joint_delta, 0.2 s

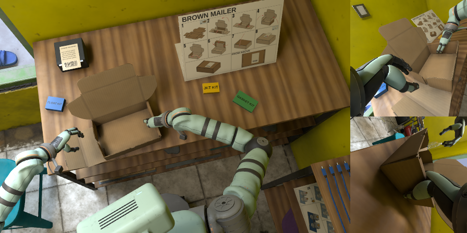R joints 47 48 -56 105 73 -50 -26, 484 -87 19, 43 0 -90, 1 100 1, 5, tips 9 37 105, 18 52 104, 4 55 104. L joints 14 64 -14 127 86 -55 38, 418 202 134, 0 -44 -90, -89 41 -21, 34, tips 11 -16 105, 18 -63 105, 3 -62 105. Torso joints 262. Base. Camera 76 -74 1296, 31 -7 -95, -19 -98 2

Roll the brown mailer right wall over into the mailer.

R500501501502500500501495t505515494i499495499m500496499 L413505564470483535559499t501499500i500501500m500500500 T499 B500500500
